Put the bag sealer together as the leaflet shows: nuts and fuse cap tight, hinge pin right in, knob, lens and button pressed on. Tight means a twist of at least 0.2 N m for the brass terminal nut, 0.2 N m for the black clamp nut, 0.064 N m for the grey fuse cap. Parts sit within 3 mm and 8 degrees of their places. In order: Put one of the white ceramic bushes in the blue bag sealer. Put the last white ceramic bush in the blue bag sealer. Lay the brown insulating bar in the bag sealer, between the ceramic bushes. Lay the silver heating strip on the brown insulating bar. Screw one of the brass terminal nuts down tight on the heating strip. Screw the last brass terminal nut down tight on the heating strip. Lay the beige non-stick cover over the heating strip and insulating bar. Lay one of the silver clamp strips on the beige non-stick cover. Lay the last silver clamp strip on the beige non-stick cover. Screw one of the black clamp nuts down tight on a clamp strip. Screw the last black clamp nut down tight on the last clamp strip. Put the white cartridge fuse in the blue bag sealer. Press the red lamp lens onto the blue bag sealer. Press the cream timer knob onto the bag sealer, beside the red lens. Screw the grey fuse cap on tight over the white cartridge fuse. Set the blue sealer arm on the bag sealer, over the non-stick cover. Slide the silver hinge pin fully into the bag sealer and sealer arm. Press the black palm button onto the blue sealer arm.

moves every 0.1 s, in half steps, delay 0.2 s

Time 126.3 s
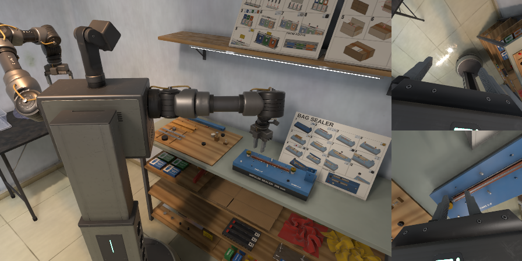C531 R577694525501600500566499425038e572602468 L313632585500600500600500504110e292553526

R424502571501462502500
R426504570501462502500
R426504570500462500500
R425504569500462500500
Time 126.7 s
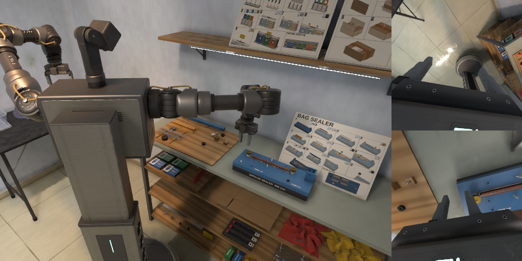C531 R562694540500600500585500447038e572606482 L313632585500600500600500504110e292553526

R424504571500464500500
R426504570500462500500
R425504569500462500500e475508590
R425506569500462500500e469494591
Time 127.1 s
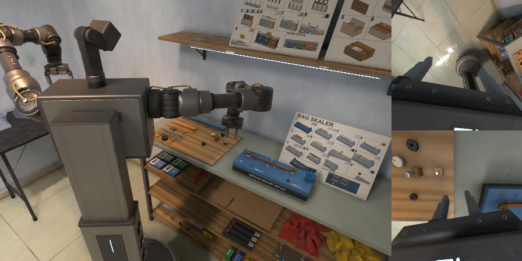C531 R547695553501600500595500469038e568611500 L313632585500600500600500504110e292553526

R426504570500462500500e462486593
R423506570500462500500e455480592
R425506569500464500500e450476591
R426506570500464500500e443482588
